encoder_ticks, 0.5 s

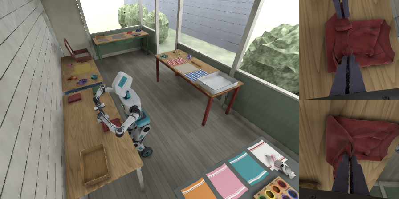R joints 94 44 -82 109 -67 77 -22, 397 -64 147, -10 44 -89, -99 1 12, 4. L joints 88 37 -74 106 107 -87 -18, 399 52 146, -12 -37 -92, -99 1 13, 3. Torso joints 284. Base. Camera 404 1414 1506, -32 -70 -64, -89 45 -5
3121,2545,1110,3291,1282,2927,1797,4,3049,2468,1211,3256,3264,1061,1842,3,284,0,0,2048

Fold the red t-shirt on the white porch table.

3115,2608,1083,3474,1266,2863,1902,3,3022,2527,1198,3445,3260,1120,1963,1,283,0,0,2048
